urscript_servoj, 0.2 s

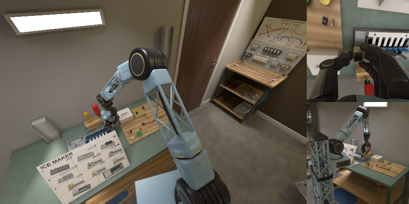R joints -12 47 25 96 -22 38 -63, 672 382 134, 0 10 -99, -34 94 9, 27, tips 0 -23 176, 30 14 176, 0 27 179, -30 15 176. Torso joints 632. Base. Camera 20 184 928, 71 -17 -69, -24 -97 0
servoj([-0.2128, 0.8254, 0.4445, 1.6801, -0.3880, 0.6686, -1.0960])
rq_move(210)
set_thumb([0.000, -0.023, 0.176])
set_index([0.030, 0.014, 0.176])
set_middle([0.000, 0.027, 0.179])
set_ring([-0.030, 0.015, 0.176])
set_torso([0.632])
set_base([0.000, 0.000, 0.0000])

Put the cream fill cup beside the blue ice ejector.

rq_move(235)
set_thumb([0.000, -0.008, 0.171])
set_index([0.030, 0.010, 0.175])
set_middle([0.000, 0.007, 0.173])
set_ring([-0.030, 0.011, 0.175])
set_base([0.000, 0.000, -0.0003])
